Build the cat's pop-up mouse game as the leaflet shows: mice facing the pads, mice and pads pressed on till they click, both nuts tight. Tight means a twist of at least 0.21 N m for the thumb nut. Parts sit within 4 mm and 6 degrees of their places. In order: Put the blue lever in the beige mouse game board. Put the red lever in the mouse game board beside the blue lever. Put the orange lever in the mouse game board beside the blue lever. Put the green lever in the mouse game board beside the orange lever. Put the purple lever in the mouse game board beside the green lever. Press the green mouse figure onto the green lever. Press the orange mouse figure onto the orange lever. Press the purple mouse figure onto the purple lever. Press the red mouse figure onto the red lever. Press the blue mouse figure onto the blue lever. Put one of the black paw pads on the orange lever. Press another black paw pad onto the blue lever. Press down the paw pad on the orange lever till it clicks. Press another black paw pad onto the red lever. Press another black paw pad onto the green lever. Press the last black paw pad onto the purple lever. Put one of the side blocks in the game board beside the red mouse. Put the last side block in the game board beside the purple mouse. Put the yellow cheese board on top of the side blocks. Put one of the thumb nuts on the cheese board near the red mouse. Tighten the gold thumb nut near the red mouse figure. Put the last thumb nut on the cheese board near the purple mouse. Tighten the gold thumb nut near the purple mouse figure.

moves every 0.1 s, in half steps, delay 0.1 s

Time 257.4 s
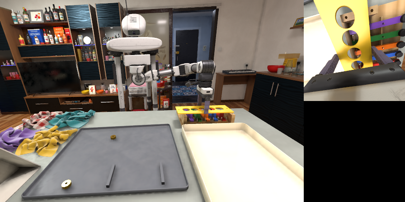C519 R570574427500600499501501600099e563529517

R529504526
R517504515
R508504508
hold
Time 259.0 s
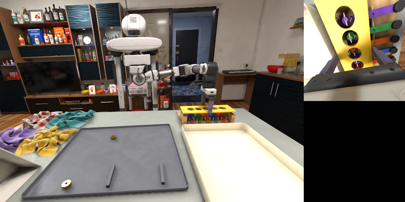C519 R577578434500600499501501600099e563531523

R500514500
R500512500
R500510500
R500512500
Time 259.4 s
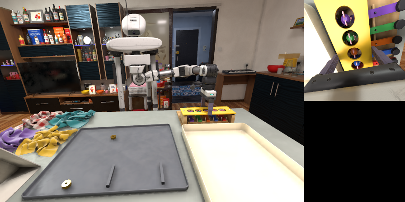C519 R577580434500600499501501600099e563532523

hold
R500514500
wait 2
R500508500
R498504500
R496502498
R496502496
R498502498
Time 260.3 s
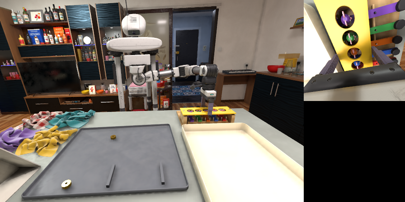C519 R577580434500600499501501600099e563532523

R500502500
R502502502
R504502504
R500502504
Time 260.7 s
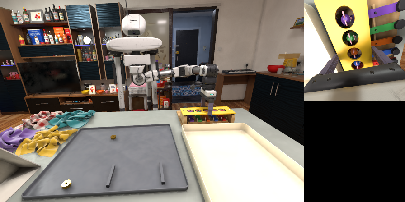C519 R577580434500600499501501600099e563532523

R494502504500500500500
R496500502
R498500498
R502500496
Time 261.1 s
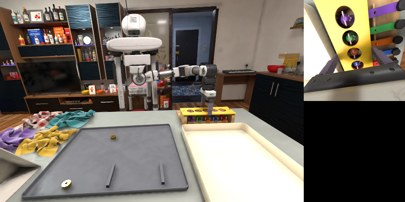C519 R577580434500600499501501600099e563533524

hold
hold
R498502502
R498506502
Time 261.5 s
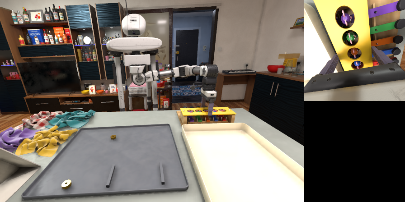C519 R578580434500600499501501600099e563533523

R498508502
hold
hold
hold
R500502500500500500514
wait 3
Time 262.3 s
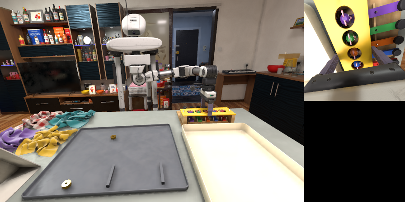C519 R577581434500600499501501600099e563533523

hold
hold
hold
hold
R492484498500500500460
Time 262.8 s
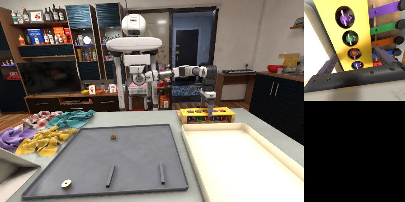C519 R577582434500600499501501600110e563533523

R482470495500498500460
R457466490500492500460
R431472482500482500500
R409482475500470500500
